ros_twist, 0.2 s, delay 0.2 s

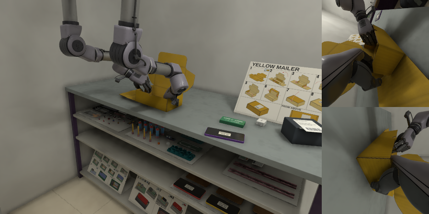R 412 -115 24, 69 0 -73, -3 100 -3, 4, tips 15 38 123, 21 58 124, 5 57 125, -12 57 121, -30 57 109. L 401 113 46, 51 -6 -86, -13 98 -15, 22, tips 15 -28 124, 22 -65 125, 5 -64 125, -11 -40 66, -27 -38 59. Base. Camera -478 -776 406, 71 61 -34, 66 -75 3

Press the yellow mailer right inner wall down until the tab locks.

right_twist: {linear: {x: 0.000, y: 0.000, z: 0.000}, angular: {x: 0.00, y: 0.00, z: 0.00}}
right_gripper: {position: 0.000}
right_thumb: {thumb_x: 0.000, thumb_y: 0.000, thumb_z: 0.000}
right_index: {index_x: 0.000, index_y: 0.000, index_z: 0.000}
right_middle: {middle_x: 0.000, middle_y: 0.000, middle_z: 0.000}
right_ring: {ring_x: 0.000, ring_y: 0.000, ring_z: 0.000}
right_little: {little_x: 0.000, little_y: 0.000, little_z: 0.000}
left_twist: {linear: {x: 0.000, y: 0.000, z: 0.000}, angular: {x: 0.00, y: 0.00, z: 0.00}}
left_gripper: {position: 0.012}
left_thumb: {thumb_x: 0.000, thumb_y: -0.007, thumb_z: 0.000}
left_index: {index_x: -0.001, index_y: 0.011, index_z: 0.000}
left_middle: {middle_x: 0.000, middle_y: 0.014, middle_z: 0.000}
left_ring: {ring_x: 0.000, ring_y: 0.000, ring_z: 0.000}
left_little: {little_x: 0.000, little_y: 0.000, little_z: 0.000}
cmd_vel: {linear: {x: 0.000, y: 0.000}, angular: {z: 0.00}}
